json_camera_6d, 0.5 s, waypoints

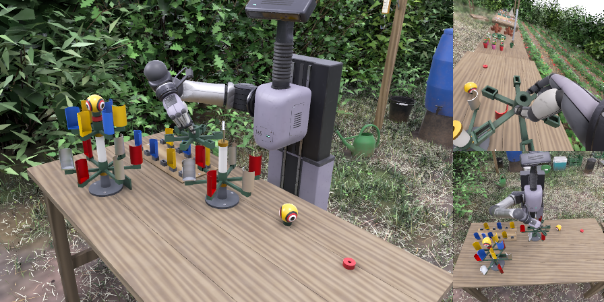R -98 -65 1090, 49 77 41, 13 40 -91, 15, tips 14 19 104, 12 57 105, 6 38 53, -8 35 47. Base. Camera 686, 2 -91 -41
{"arm": {"position": [-0.098, -0.065, 1.090], "rotation": [0.863, -0.497, -0.094, 0.132, 0.400, -0.907], "gripper": 0.015, "thumb": [0.014, 0.019, 0.104], "index": [0.012, 0.057, 0.105], "middle": [0.006, 0.038, 0.053], "ring": [-0.008, 0.035, 0.047]}, "base": [0.000, 0.000, 0.000]}

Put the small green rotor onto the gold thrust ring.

{"arm": {"position": [-0.017, -0.143, 1.153], "rotation": [0.798, -0.593, 0.109, 0.396, 0.379, -0.837], "gripper": 0.000, "thumb": [0.016, 0.045, 0.096], "index": [0.016, 0.033, 0.096], "middle": [0.006, 0.038, 0.053], "ring": [-0.008, 0.036, 0.047]}, "base": [0.000, 0.000, 0.000]}
